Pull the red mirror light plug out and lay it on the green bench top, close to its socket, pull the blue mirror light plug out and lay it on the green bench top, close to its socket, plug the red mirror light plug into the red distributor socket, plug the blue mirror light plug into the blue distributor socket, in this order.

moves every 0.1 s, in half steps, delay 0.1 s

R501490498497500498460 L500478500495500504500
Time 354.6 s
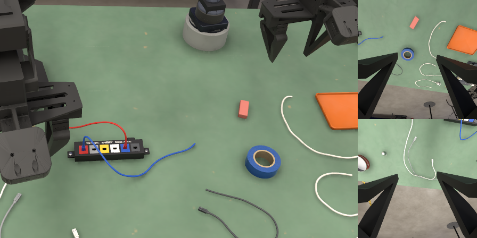C547 R470635348499600501593500537066 L570636416501600501593498536066

R513494521490502497460
R530500556482504492460
R548506589472506489461
R557514606470506488500
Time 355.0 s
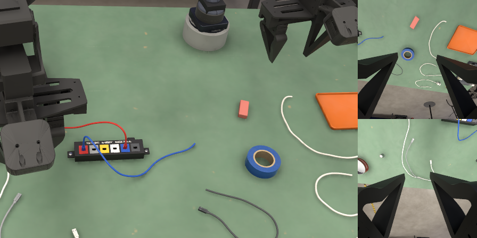C547 R472636353501600498594500534038 L570636416501600501593499536066

R558522609470506488500
R556526608472506489500
R557528606472506489500
R557528606474506490500
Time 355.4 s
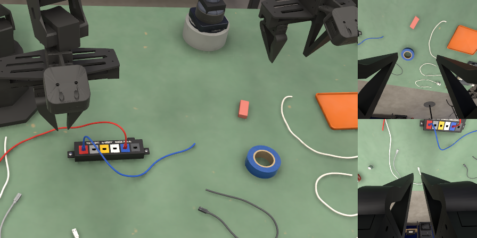C547 R483642373506598481596499527013 L570636416501600501593499536066

R557530606474504490500
R557530606475504491500
R556536603473502494500
R555542598475502500500
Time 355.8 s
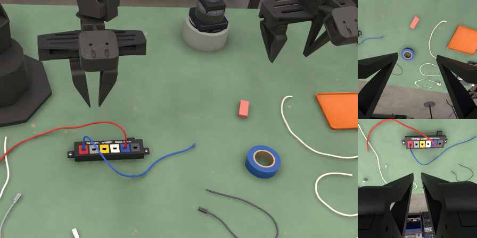C547 R491647389509595470598498522013 L570636416501600501593498536066

R552546587475502500500
R547546575477502501500
R538548551479502500500
R529556526482500499500
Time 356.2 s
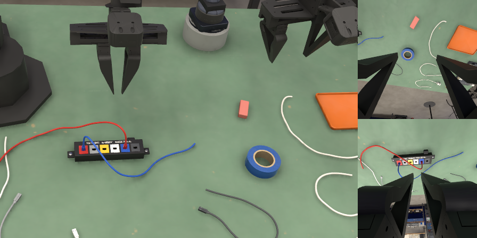C547 R500654403508590458598500518013 L570636416501600501593498536066

R518550505488498498500
R510532499492498498500
hold
hold
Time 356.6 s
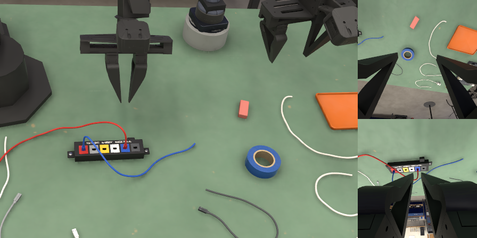C547 R502662405508587452599501517013 L570636416501600501593498536066

R503500499
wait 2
R503518490492498498500
R502536480485498498500
R503550474480496498500
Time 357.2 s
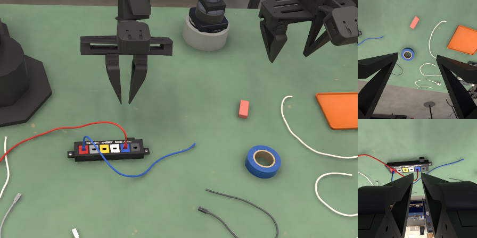C547 R502663404508586450599501517013 L570636416501600501593498536066

R505552471478494499500
R509544468478494499500
R510536466477494496500
R509524464476496498500
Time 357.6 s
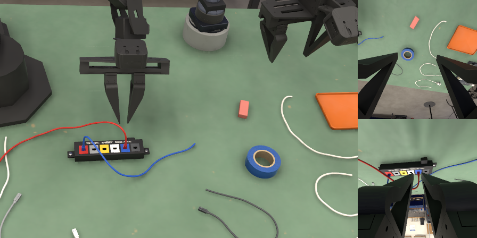C547 R503672399509580440599501517013 L570636416501600501593498536066

R507516463474496497500
R506508469476496498500
R505504475480496498500
R504502481485498498500
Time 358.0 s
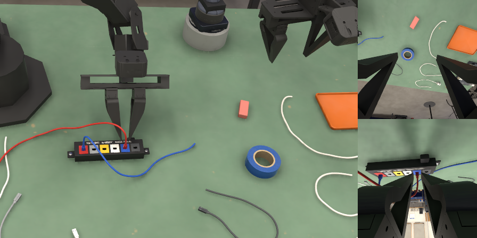C547 R504674395511572432598501517013 L570636416501600501593498536066

R502504488487498499500
hold
R500500496
hold
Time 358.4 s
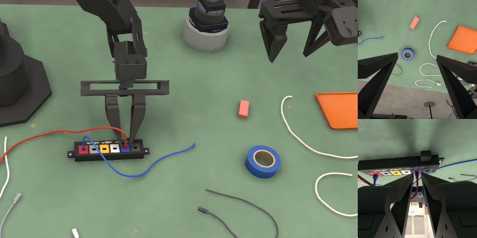C547 R504675392512567427598501517013 L570636416501600501593498536066

hold
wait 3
R499490502499498497500
R500486504502498497500
R500490504
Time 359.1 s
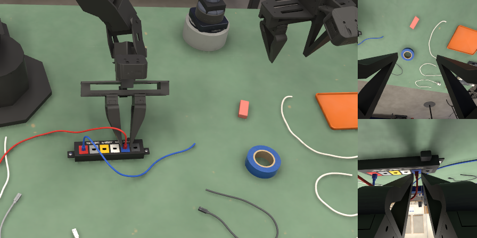C547 R504675392512567426598502518013 L570636416501600501593498536066

R500500504501498498500
R499504502500498500500
hold
hold
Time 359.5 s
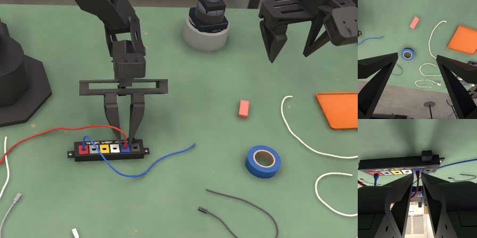C547 R504675393513567427598501519013 L570636416501600501593498536066

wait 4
R504496500
R509494500498500499487
R509492500
hold
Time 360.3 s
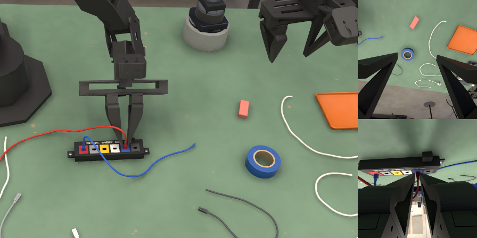C547 R504675393513567427598502519006 L570636416501600501593498536066

hold
R507492499
R512482500498500495500
R517472498499500490500
R517468498
R517466498497500489500
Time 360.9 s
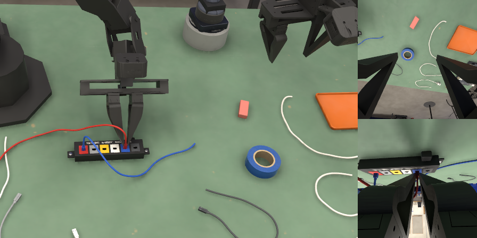C547 R504674393513567427598502519005 L570636416501600501593498536066

R517468498
R516470500
R512470502499500493500
R510468503500500496500
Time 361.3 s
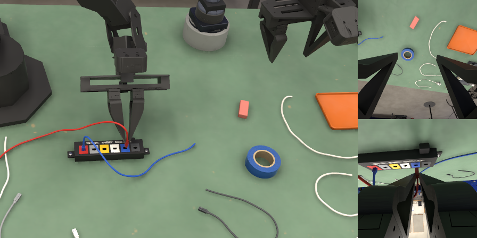C547 R505672392514566426598500519005 L570636416501600501593498536066

R510472503
hold
R510482503501500494500
hold
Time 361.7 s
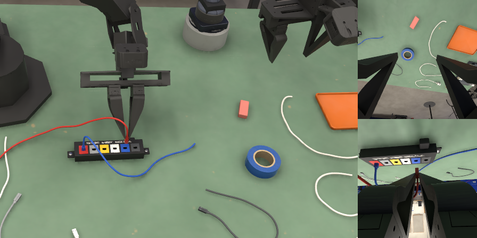C547 R505670393513566426598501519005 L570636416501600501593498536066

hold
hold
hold
R507490499500516496500
R505494498502530497500
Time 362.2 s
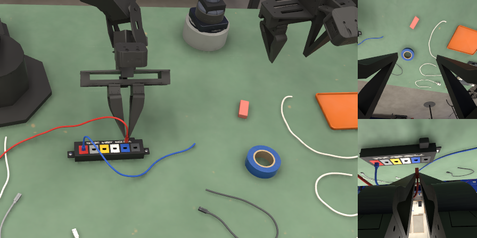C547 R505670393514567427598500519005 L570636416501600501593498536066

R504496498503542499500
R504498498505546498500
R503496499506548497500
R503496499506548497500
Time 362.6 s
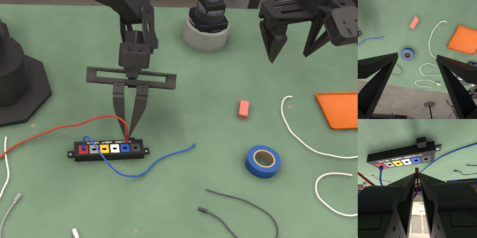C547 R504670393497568427600500497005 L570636416501600501593498536066

R502496501505548496500
R504496500506548494500
R503496502508548493500
R503496502508548493500
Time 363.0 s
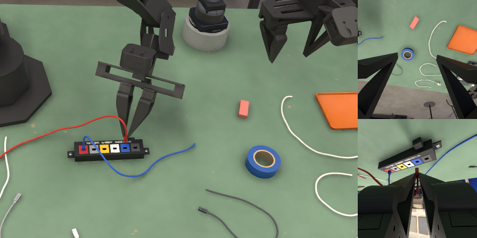C547 R504670393482570431597500474005 L570636416501600501593498536066

R502496504511546493500
R502494504513546489500
R504488505516544484500
R506482506517542478500
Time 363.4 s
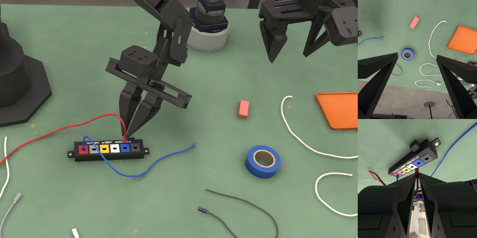C547 R503670394467575442587499450005 L570636416501600501593498536066

R508482507519540474500
R507482508519538470500
R504486509521534471500
R499492511522532469500
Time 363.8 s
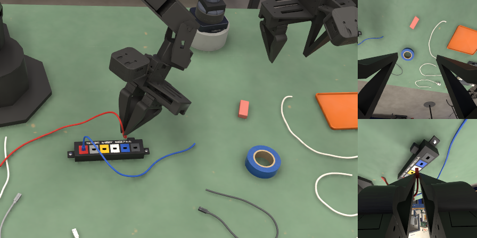C547 R502670395463583459573498432005 L570636416501600501593498536066

R495494513523530467500
R492496514521528466500
R494494515521526463500
R495494513522524462500
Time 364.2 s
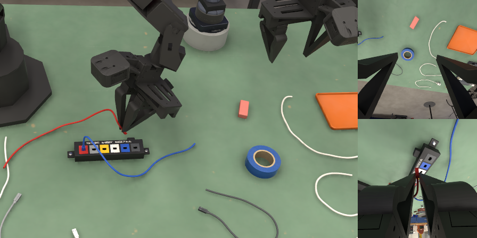C547 R501671397471593476560497420005 L570636416501600501593498536066

R497496514520522461500
R498498512519522458500
R497500514519520458500
R497500514517518457500
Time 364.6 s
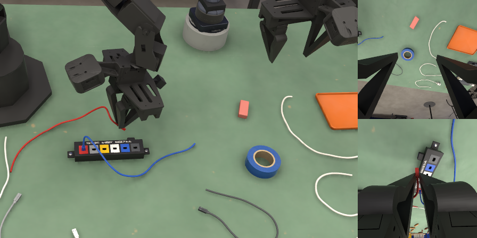C547 R500671399488599490548497412005 L570636416501600501593498536066

R497502514517514457500
R498502512517512454500
R499504511517510454500
R500504509517510454500
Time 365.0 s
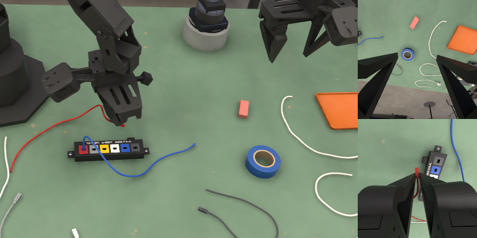C547 R499673402513599502541497409005 L570636416501600501593498536066

R498506508517510454500
R497508510517510454500
R494514510517512457500
R493520512521512459500
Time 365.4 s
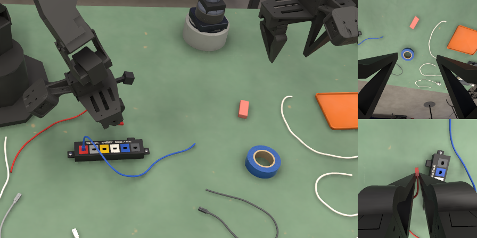C547 R498675404533594510539496408005 L570636416501600501593498536066

R496526511523512460500
R500528509522512462500
R500526504517512470500
R500522500
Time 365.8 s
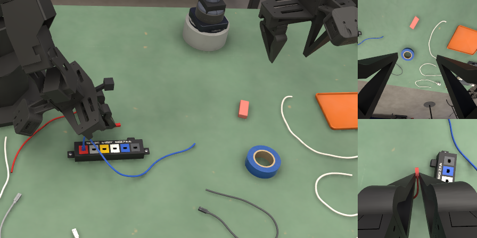C547 R497679406553583519538497407005 L570636416501600501593498536066

R500516500507508495500
hold
hold
R499504502
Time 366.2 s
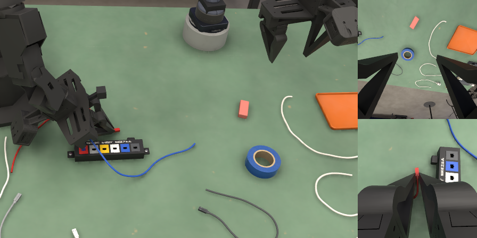C547 R497682406559578520534498406005 L570636416501600501593498536066

hold
hold
hold
hold
hold
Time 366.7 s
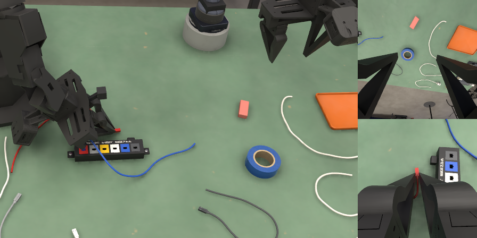C547 R497682406560578520533499406005 L570636416501600501593498536066

R497502501500500500500
R499500497498500499523
hold
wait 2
R501500498
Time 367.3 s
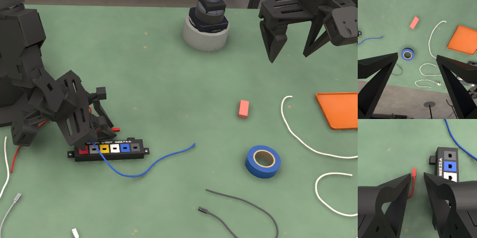C547 R497682406560577520533498406027 L570636416501600501593498536066

hold
R500496496
R502478488495502497500
R502460480491502495500
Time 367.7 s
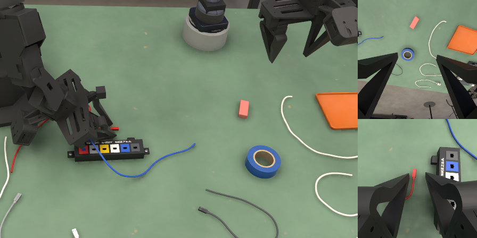C547 R496681406560578520533499406028 L570636416501600501593498536066

R501446478
R499446481
R499460486
hold
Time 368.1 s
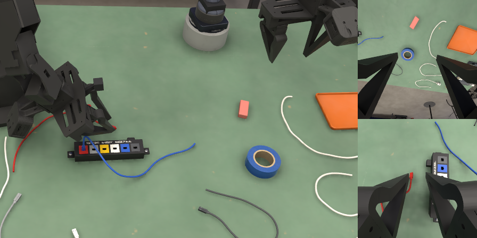C547 R496675404561577518532496405028 L570636416501600501593498536066

hold
hold
hold
hold
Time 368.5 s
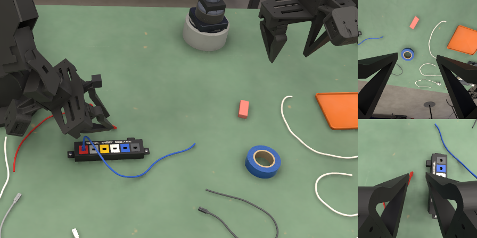C547 R495675404561577518533496406028 L570636416501600501593498536066

hold
hold
hold
hold
